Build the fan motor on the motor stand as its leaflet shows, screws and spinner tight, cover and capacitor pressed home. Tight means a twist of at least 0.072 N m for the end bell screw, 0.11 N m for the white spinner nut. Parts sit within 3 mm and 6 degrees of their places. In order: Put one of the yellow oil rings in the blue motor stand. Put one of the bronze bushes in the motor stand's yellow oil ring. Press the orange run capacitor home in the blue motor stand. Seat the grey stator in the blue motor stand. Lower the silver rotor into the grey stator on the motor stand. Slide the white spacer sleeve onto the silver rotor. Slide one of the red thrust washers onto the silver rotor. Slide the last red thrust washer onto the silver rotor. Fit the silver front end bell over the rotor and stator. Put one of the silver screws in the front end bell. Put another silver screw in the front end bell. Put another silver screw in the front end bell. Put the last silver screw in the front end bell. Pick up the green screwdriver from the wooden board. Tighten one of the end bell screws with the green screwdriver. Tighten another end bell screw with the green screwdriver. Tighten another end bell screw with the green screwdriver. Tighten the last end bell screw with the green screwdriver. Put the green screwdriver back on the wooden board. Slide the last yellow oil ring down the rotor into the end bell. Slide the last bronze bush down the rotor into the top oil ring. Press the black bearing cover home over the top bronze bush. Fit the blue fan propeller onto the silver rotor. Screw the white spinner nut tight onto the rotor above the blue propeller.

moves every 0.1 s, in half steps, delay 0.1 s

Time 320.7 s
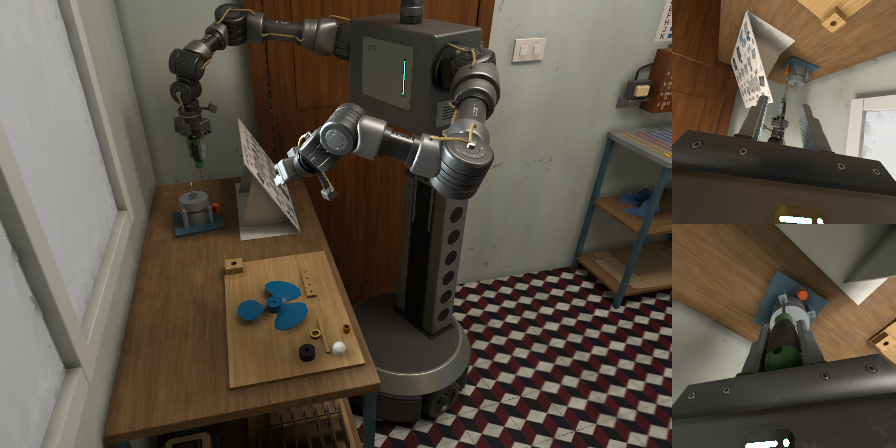C530 R385652618500600500597500476033e415558665 L468626522455562564418500442040e559594468

R501500499500372500500
R503500500500372500500e500502503
R504498502500372500500
R503498503500374500500e500502506
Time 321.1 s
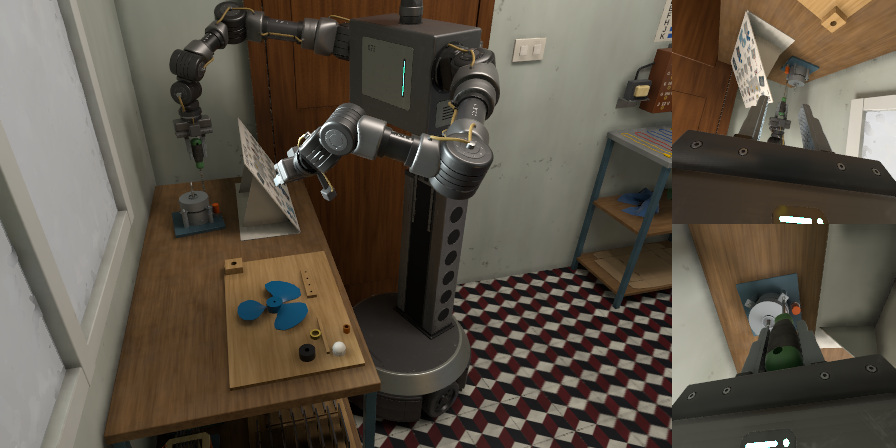C530 R385652618500600500579500561033e415557665 L468626522455562564418500442040e559594468

R501498501499374501500
R500500503500372500500e500504506
R500500503500372500500
R500504503500372500500e499508501
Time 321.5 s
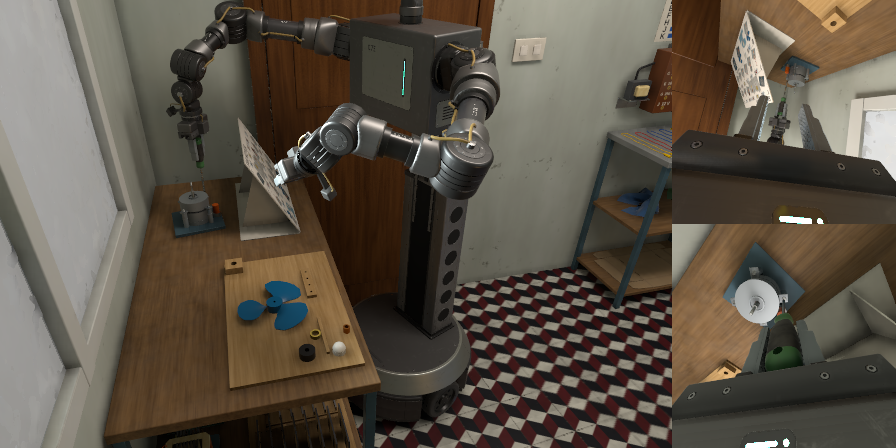C530 R386652618500600500502500600033e415557665 L468626522455562564418500442040e559594468

R501506501500372500500
R501508501500420500500e498514507
R500508500500506500500e497524508
R501508499497574500500e497526508
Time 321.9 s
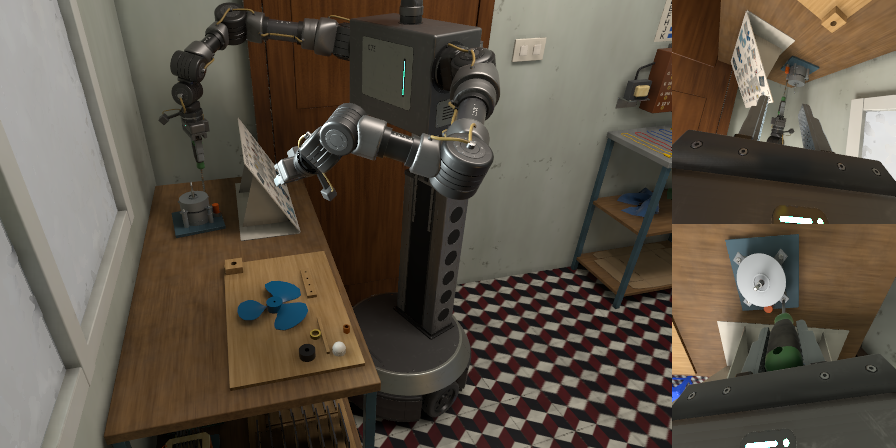C530 R386653618500600501454499589033e415559666 L468626522455562564418500442040e559594468

R501508499497600500500e498516507
R500506497499604499500e499514501
R500506497499604499500
R500506497499606499500
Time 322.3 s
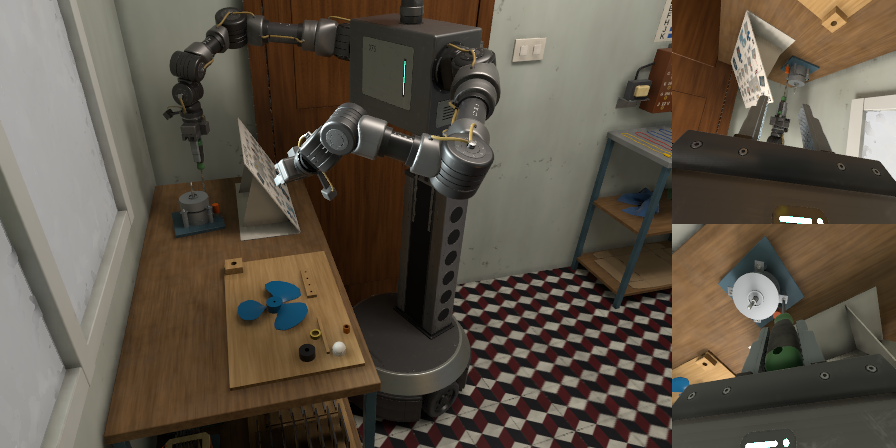C530 R386653618500600500522500598033e414562667 L468626522455562564418500442040e559594468

R500506497500604500500e499510499
R499506499499606499500e500500497
R499506499499604499500
R499506499499584499500e500500500
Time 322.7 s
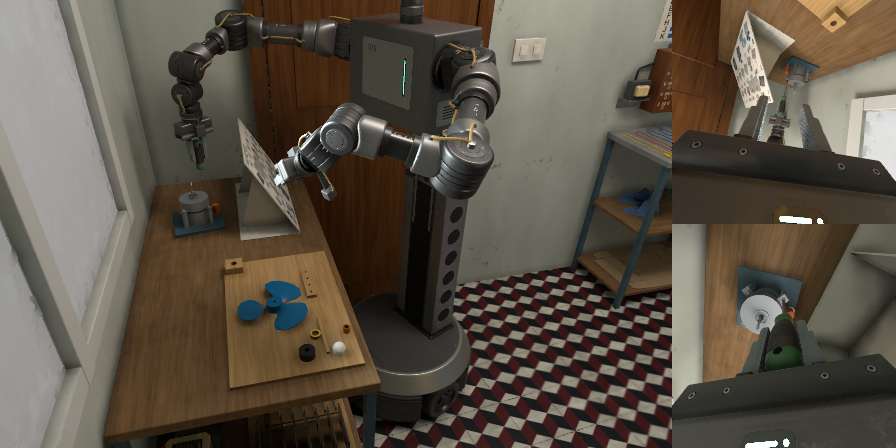C530 R385653618500600500581500559033e414563667 L468626522455562564418500442040e559594468

R499506499500546500500
hold
hold
hold
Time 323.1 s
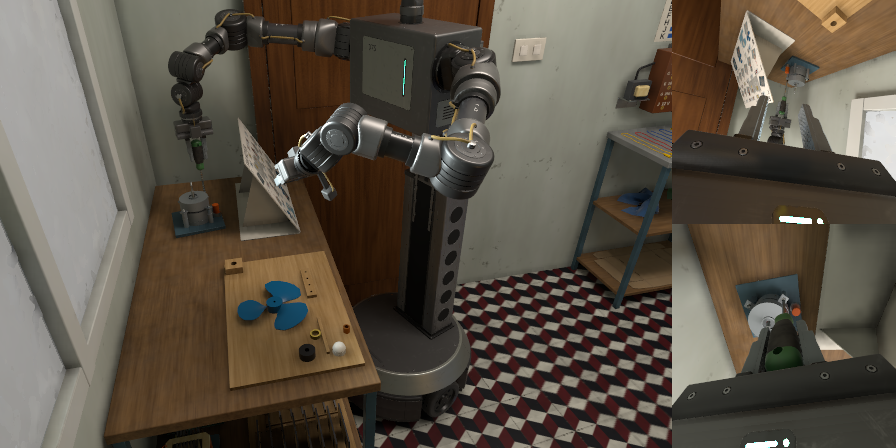C530 R385653617500600501591500542033e414563666 L468626522455562564418500442040e559594468

R499506501499548499500
R497506500499586499500e500506503
R497506500499574499500
R500506500500532500500
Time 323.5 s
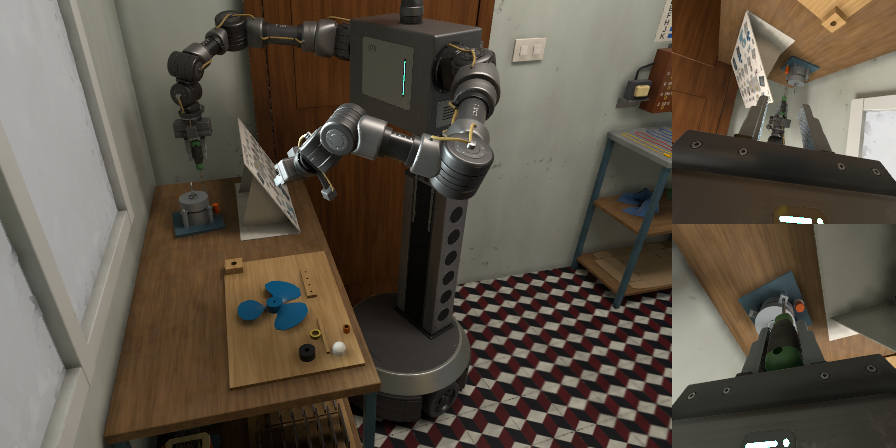C530 R385653618500600500600500505033e414563666 L468626522455562564418500442040e559594468

hold
hold
hold
R500506500500548500500
R500506500500588500500e500498500
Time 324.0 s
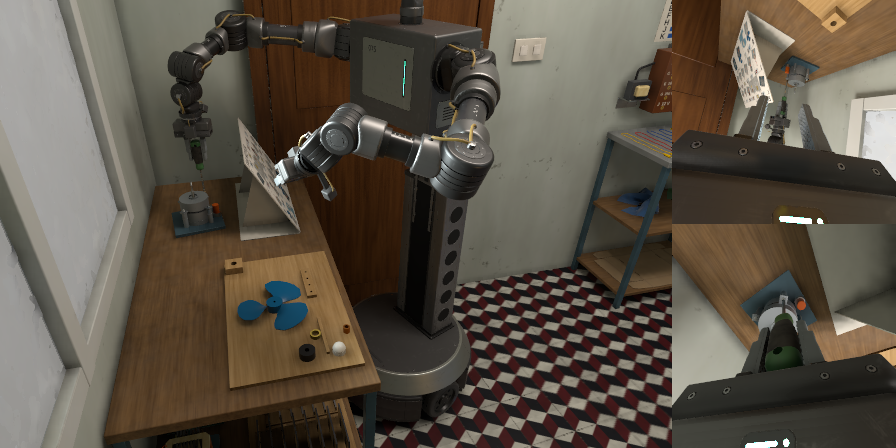C530 R385653618500600500600500500033e414564666 L468626522455562564418500442040e559594468

R499506501500572500500
R500506500499532499500
hold
hold
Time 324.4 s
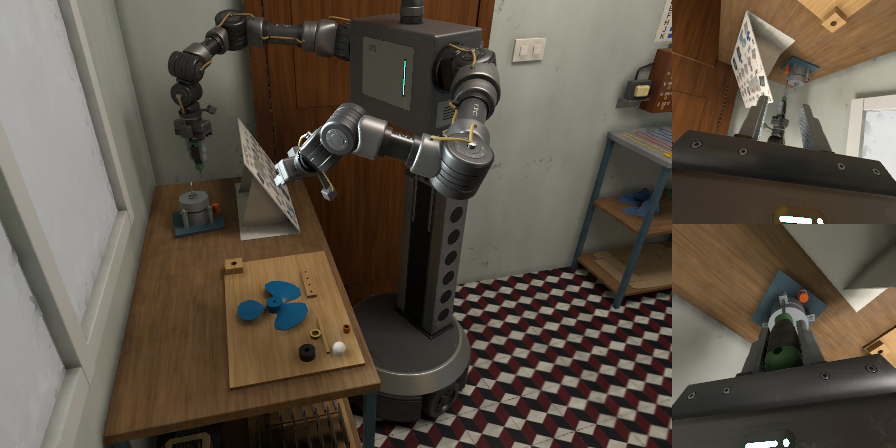C530 R385653618500600500592500462033e414563666 L468626522455562564418500442040e559594468

R500506500500520500500
R500506500500534500500
R499506501499530499500
hold
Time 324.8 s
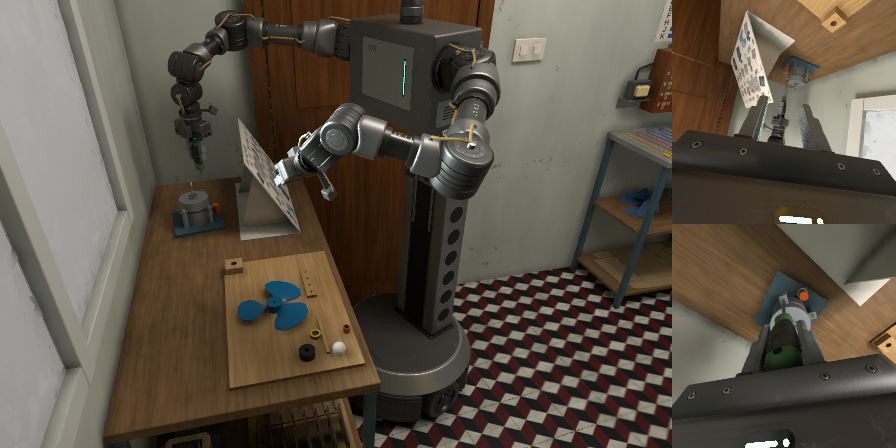C530 R385653618500600500586501450033e414564666 L468626522455562564418500442040e559594468

hold
hold
R501498499
R501488499500502500500e501484499
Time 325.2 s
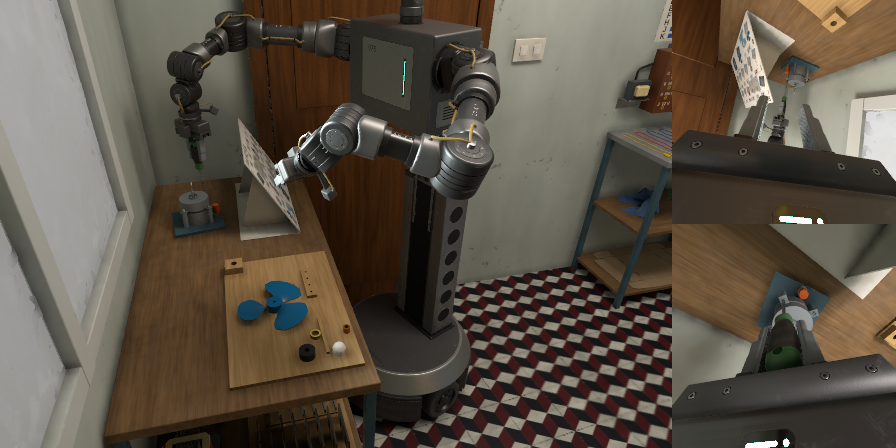C530 R385653618500600500585500447033e414564667 L468626522455562564418500442040e559594468

R500478500e503472497
R501468499500494500500e504466499
R504464499501454501500e504466496
R506472500501412501500e504470496
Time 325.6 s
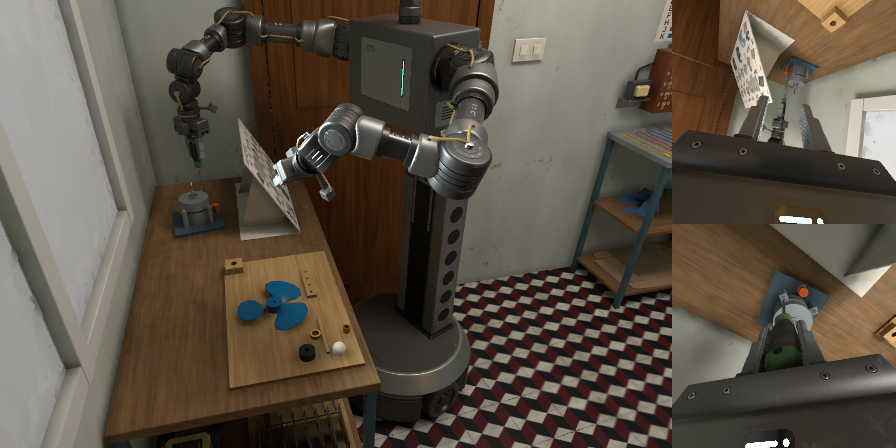C530 R385649618500600500587500451033e415558666 L467626522455562564418500442040e559594468

R500478500500388500500e504474499
R496482498500382500500
R490484495500380500500
R489488497500382500500
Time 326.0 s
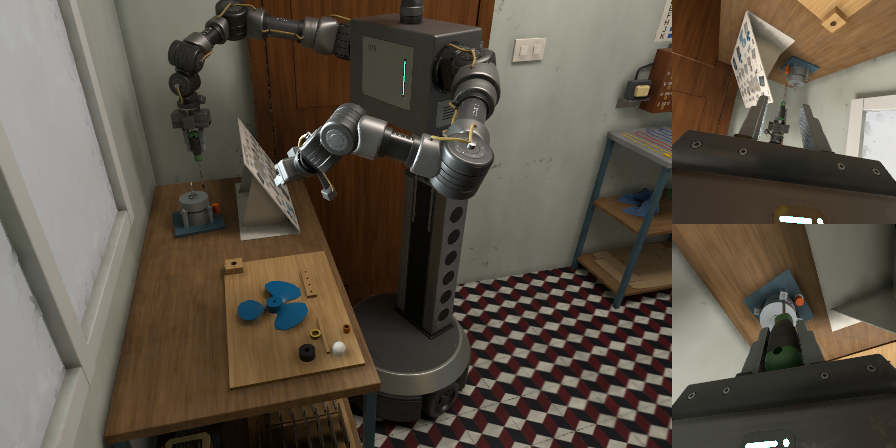C530 R384645617500600500597500526033e416553665 L467626522455562564418500442040e559594468

R483490494500382500500
R479494492500380500500e501498480
R473496492501380501500e500504479
R473500492500382500500e500508479
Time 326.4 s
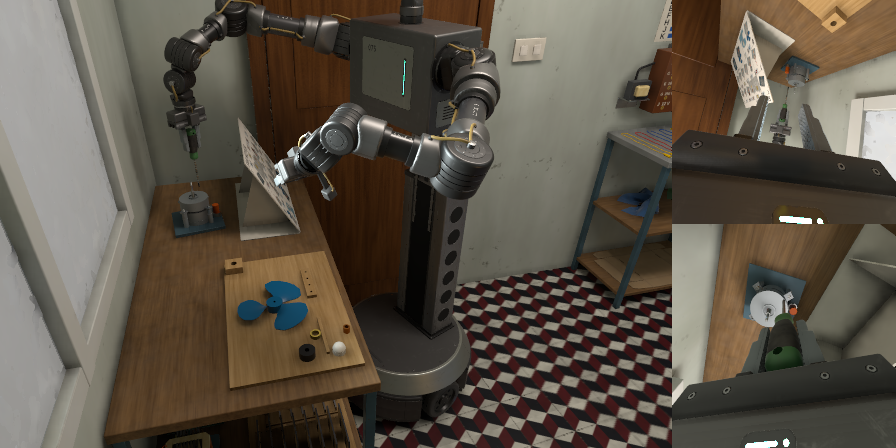C530 R381643616500600500546500589033e416552661 L468626522455562564418500442040e559594468

R471500492500382500500e500510476
R471500492500382500500e500510470
R469498490499380501500e500508470
R469500490499380501500e500510467
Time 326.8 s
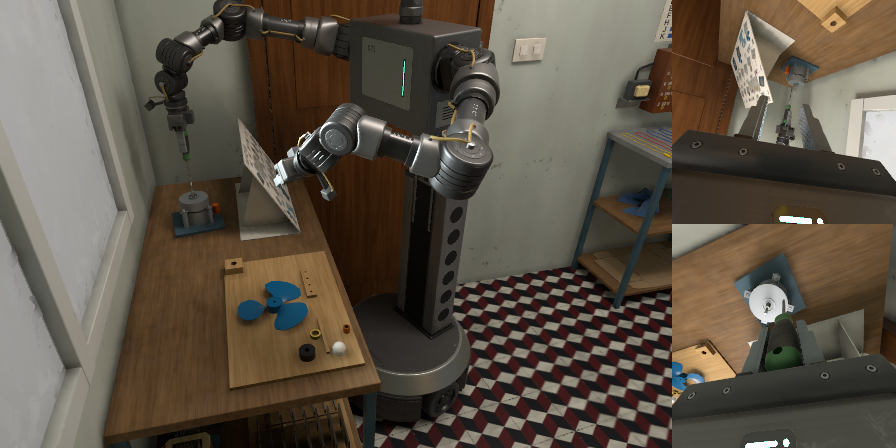C530 R375644614500600500466500594033e416554655 L468626522455562564418500442040e559594468

R472506490499380501500e500514467
R473512492501380501500e500522467
R476514495501380501500e501518469
R480516493500380500500e501520472
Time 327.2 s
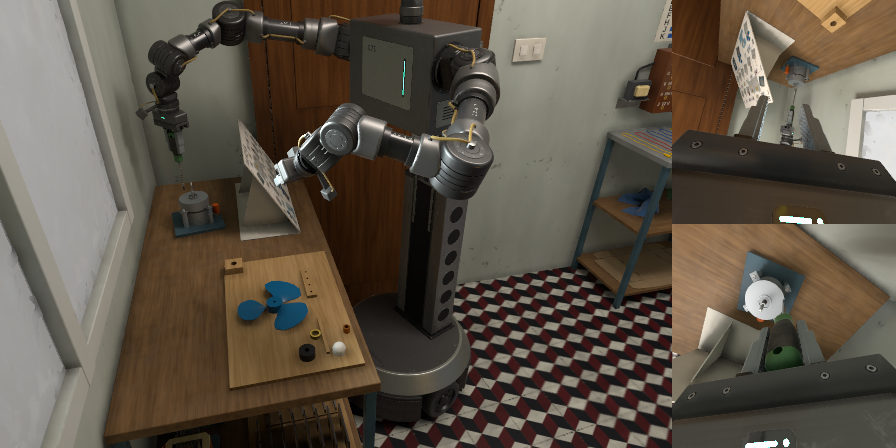C530 R369645612500600500408500538033e416557649 L468626522455562564418500442040e559594468

R485514495500380500500e501518480
R492514497500382500500e501512486
R496514498500380500500e500506492
R499512499500390500500
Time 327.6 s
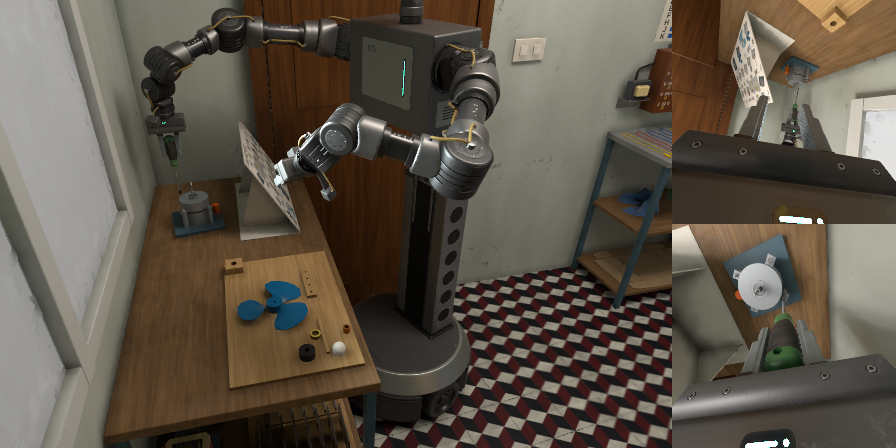C530 R366648611500600500409500458033e416560645 L468626522455562564418500442040e559594468

R499508499500426500500
R500502500500470500500
hold
hold
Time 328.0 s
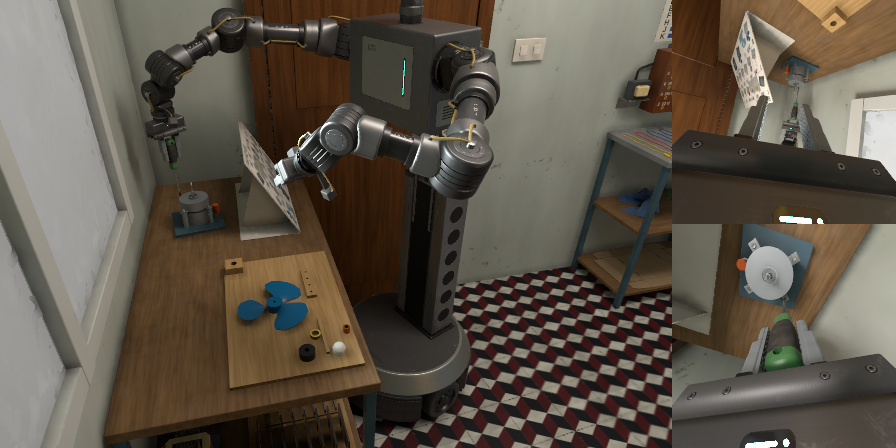C530 R366650611500600500436500423033e416559644 L468626522455562564418500442040e559593468

R500500500500500500500
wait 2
R501502501500532500500
R501506501500558500500
R501508501500550500500
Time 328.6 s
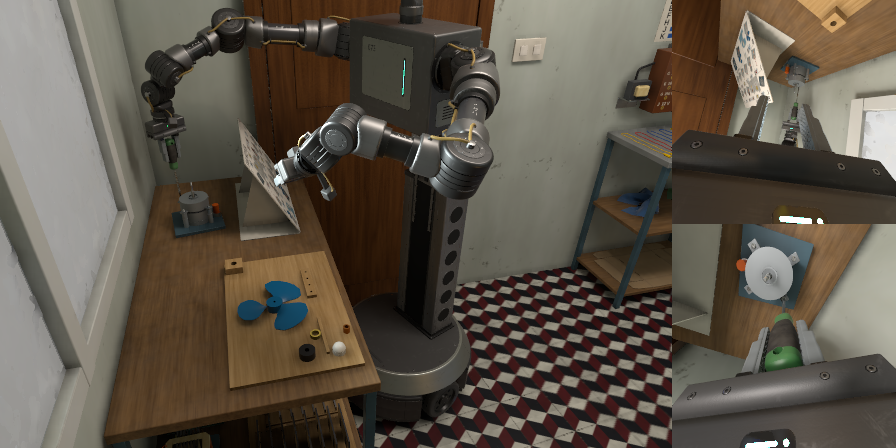C530 R366650611500600500426500433033e416561645 L468626522455562564418500442040e559593468

R500508500
R500508500
R500506500500508500500
R503506500500550500500
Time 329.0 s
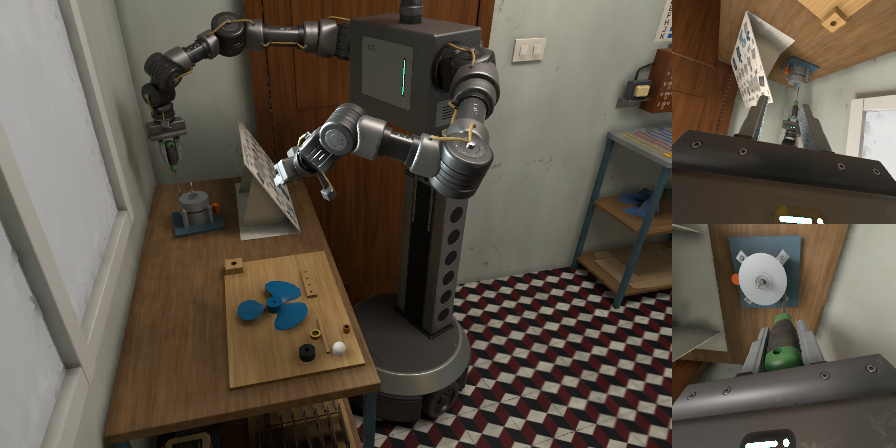C530 R366652611500600500416500445033e416563644 L468626522455562564418500442040e559593468

R503506500500594500500
R503506500499620501500
R503508500497628500500
R501508501499630499500
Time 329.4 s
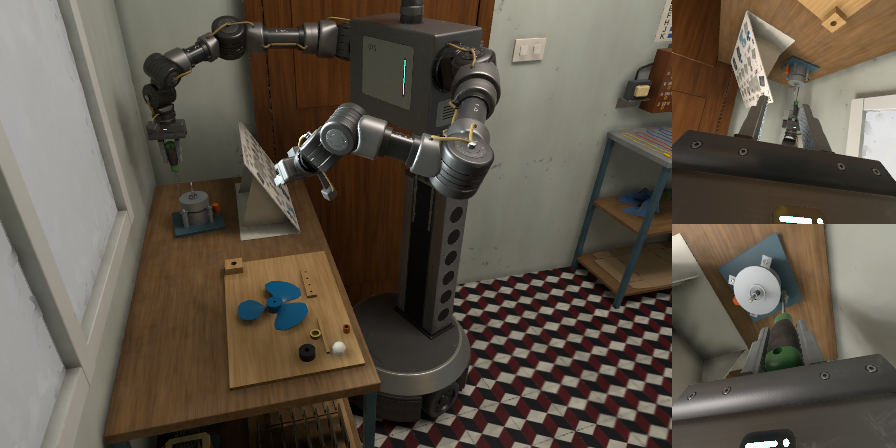C530 R367652611499600501400499507033e416567645 L468626522455562564418500442040e559593468

R501506499499628499500e499508501
R501506499500628500500
R503506497500628500500e496500504
R501506499499628499500
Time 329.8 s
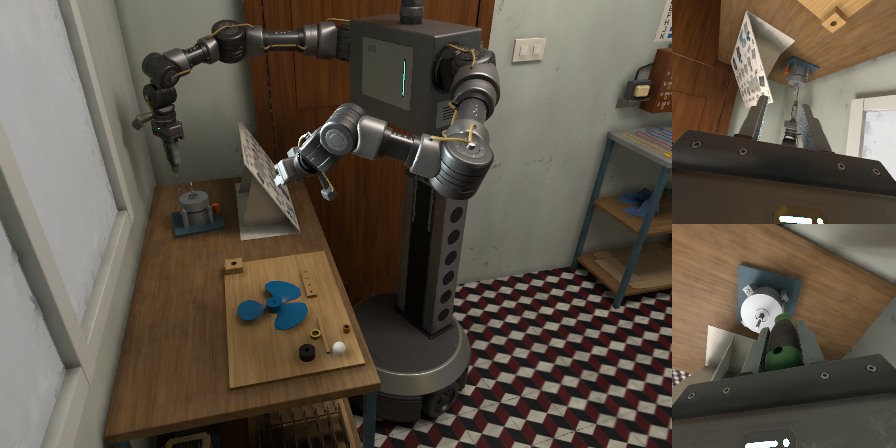C530 R367653611500600501443499582033e415568645 L468626522455562564418500442040e559594468

R500506497499628499500e500500497
R500506497500628500500e500500497
R500506497500628500500e500500500
R500506497500628500500
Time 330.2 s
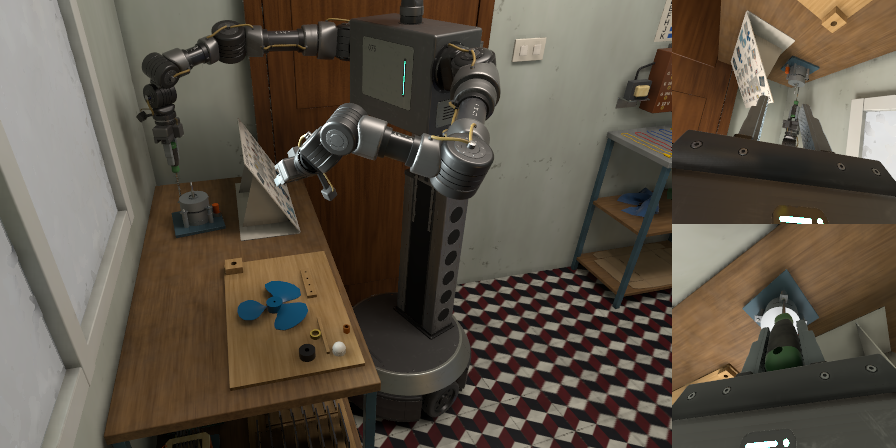C530 R367653611500600500538500592033e416568645 L468626522455562564418500442040e559594468

R499506499499628499500e500506497
R499506499499628499500e502502496
R497506500499630499500e500498497
R497506500500628500500e500502497
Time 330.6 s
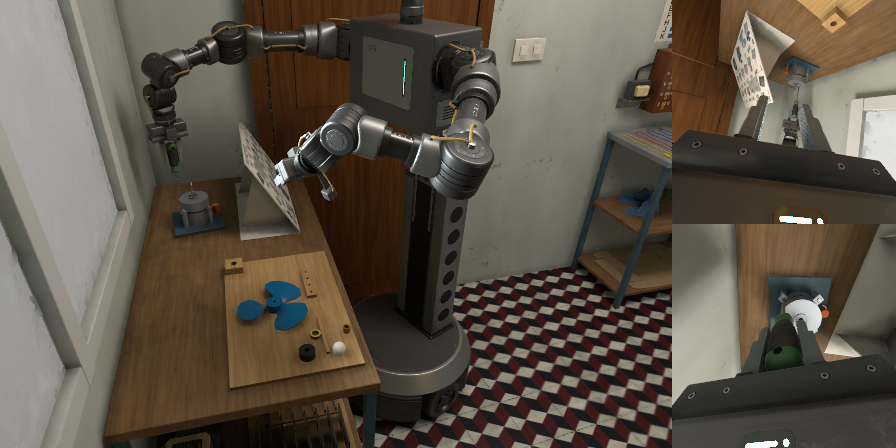C530 R367653610500600500592500538033e416568644 L468626522455562564418500442040e559594468

R497506500500628500500e499502499
R497506500500628500500
R499506501499628499500e501508499
R497506503499628499500e501502499
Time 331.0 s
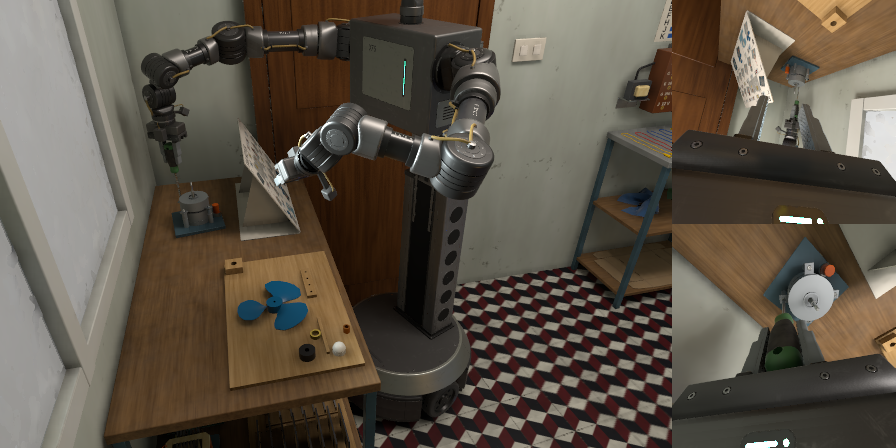C530 R366653610500600500582501442033e416569643 L468626522455562564418500442040e559594468

R499506501499628499500e499496501
R499506501500628500500
R501506501500620500500e500508506
R500506503499580499500
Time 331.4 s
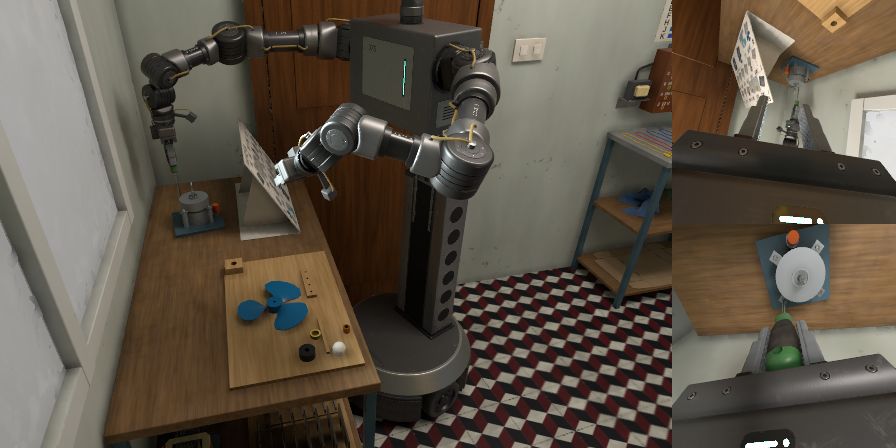C530 R366653611500600501518501402033e416569643 L468626522455562564418500442040e559594468

R499506501499532499500
hold
hold
hold
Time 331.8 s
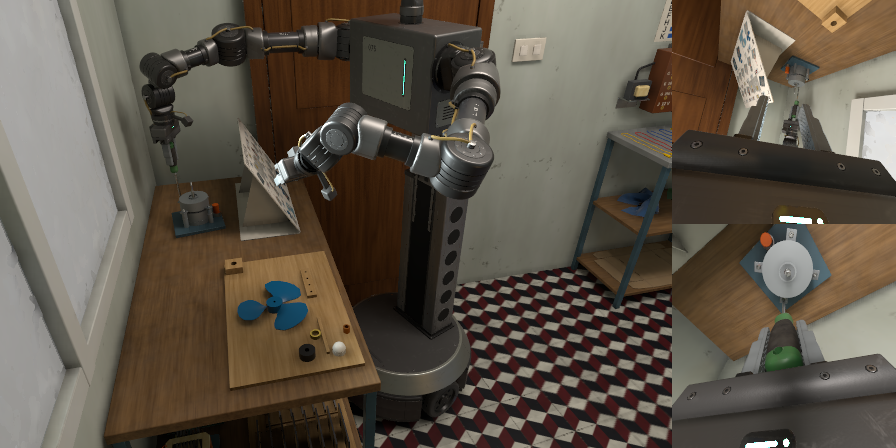C530 R366653611500600500493500400033e416570643 L468626522455562564418500442040e559594468

R501494499500450500500
R501484499500400500500
R501486499499372499500
R501496499500372500500e501472501
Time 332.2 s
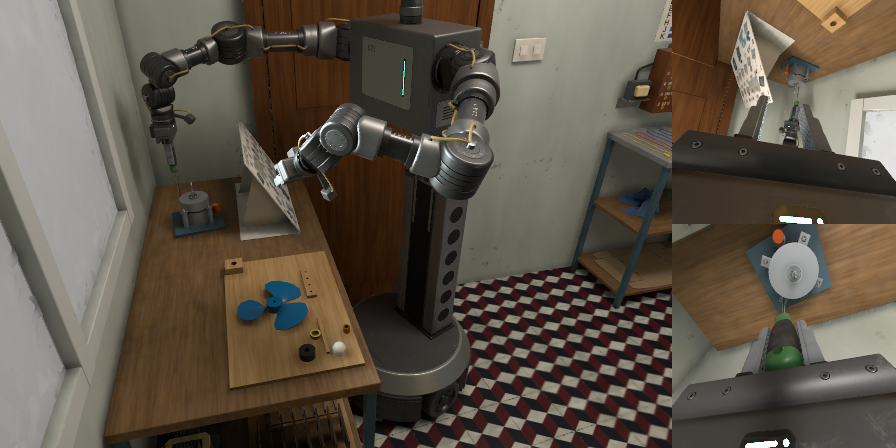C530 R366651611500600500536500407033e416566644 L467626522455562564418500442040e559594468

R501502499500372500500
R503502500500374500500e500490503
R503500500500374500500e500500503
R503500500500374500500e498502504
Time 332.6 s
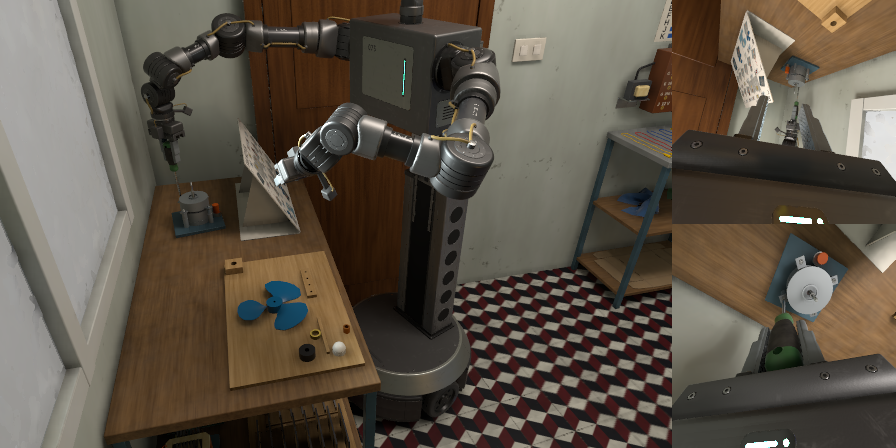C530 R366651610500600500598500480033e416563644 L468626522455562564418500442040e559594468

R503500500500372500500
R503500500500372500500e498500504
R503498500500374500500
R501498501500372500500e498498507
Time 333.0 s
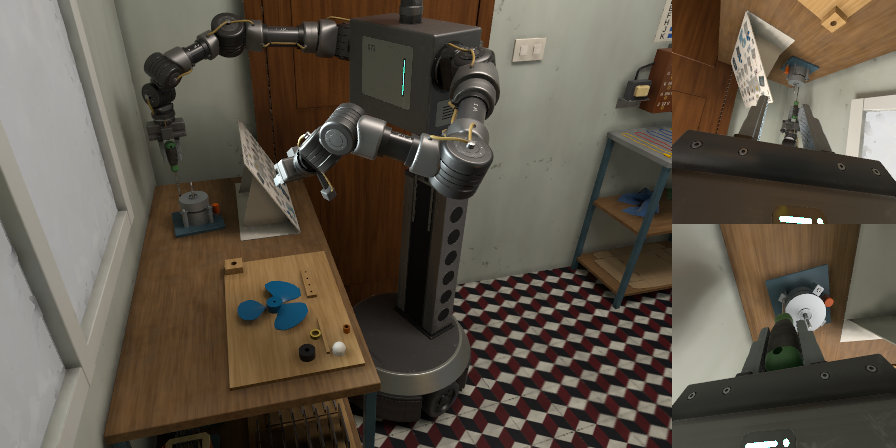C530 R367652610500600500584500555033e416563644 L468626522455562564418500442040e559594468

R501498501500370500500e498498507
R501500504500372500500e498502507
R501500504500372500500e500498503
R500498503500374500500e498500504
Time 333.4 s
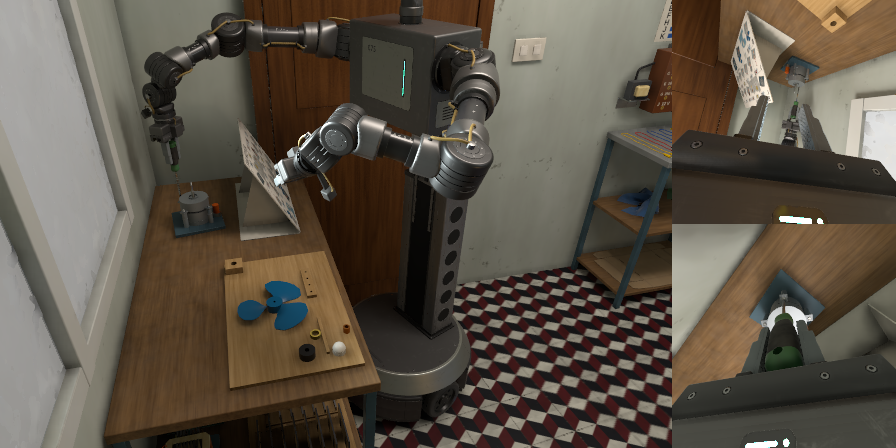C530 R367652611500600500498500600033e416563645 L468626522455562564418500442040e559594468

R499498501500374500500
R500500503500372500500e498504504
R499500501500372500500
R499498501499372499500e498502504
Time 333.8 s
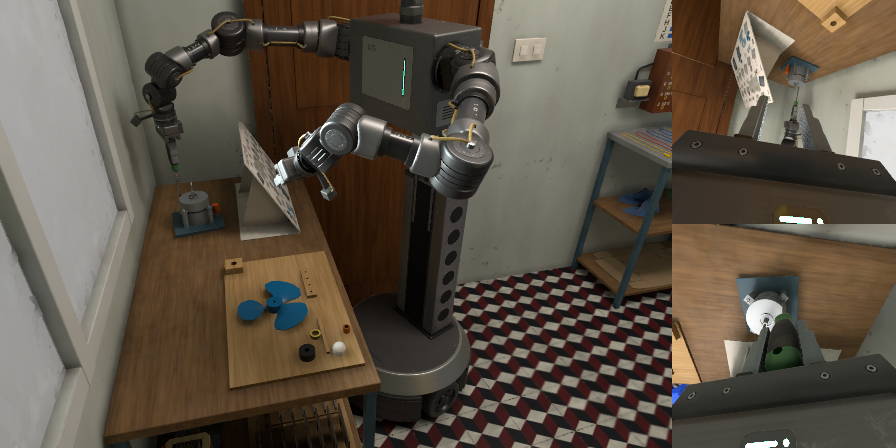C530 R367652611500600500421500562033e416563646 L468626522455562564418500442040e559594468

R499498501500372500500e502502496
R499500501500370500500e499506501
R497504500500372500500e499506499
R499508499500388500500
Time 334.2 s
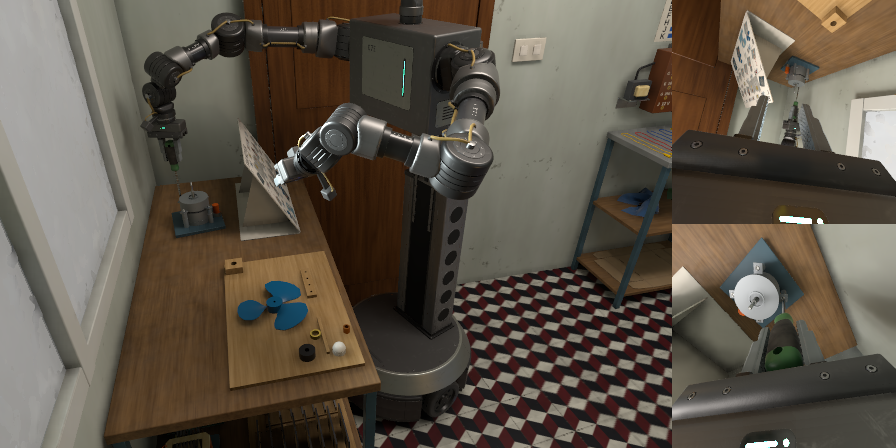C530 R366652612500600500401500488033e416563645 L468626522455562564418500442040e559594468

R500510500500472500500
R503508500500562500500
R503508500500616500500
R501508501499628499500
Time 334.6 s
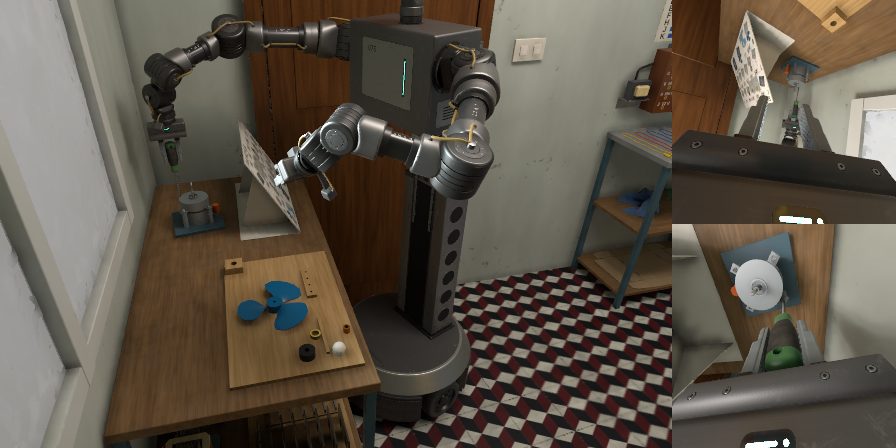C530 R367652611499600501401499484033e416566645 L468626522455562564418500442040e559594468

R501506501499630499500
R503506500499630499500e501510504
R501506499500630500500
R503506497500630500500e500498503
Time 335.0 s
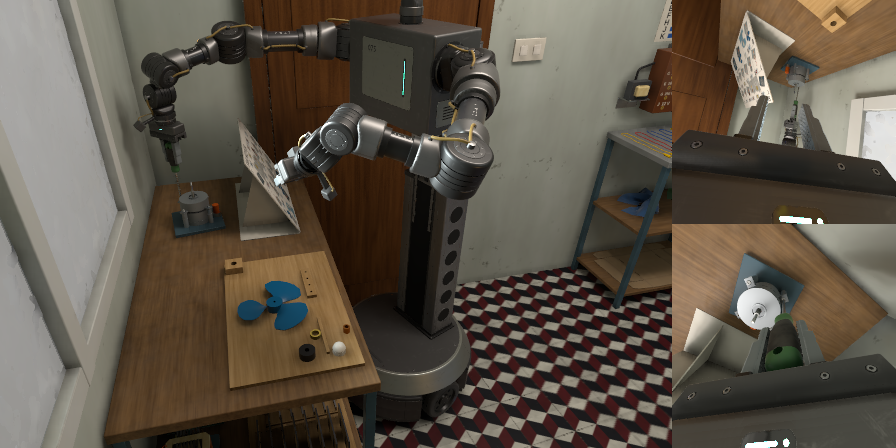C530 R367653611500600500434500575033e415568645 L468626522455562564418500442040e559594468

R502506496500630500500
R500506497500628500500e501498499
R500506497500628500500
R499506499500630500500e502502496
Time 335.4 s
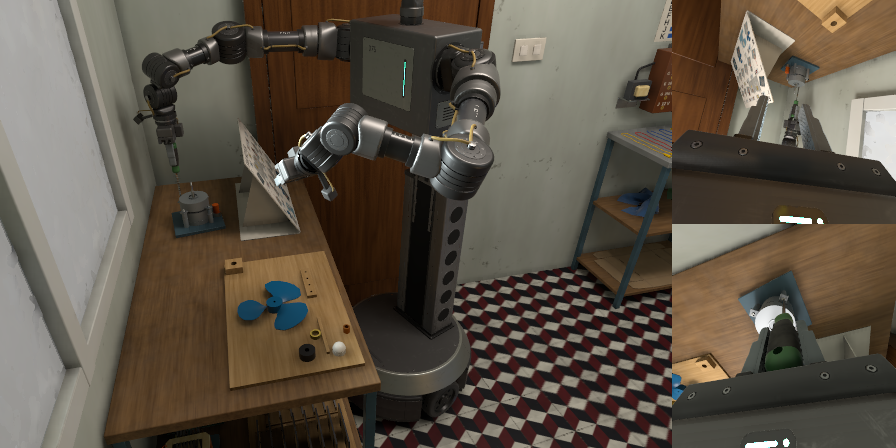C530 R367653611500600500506500600033e416568645 L468626522455562564418500442040e559594468

R499506499500630500500e497502497
R499506499500628500500e502498496
R499506499500630500500
R497506500500630500500e500504497
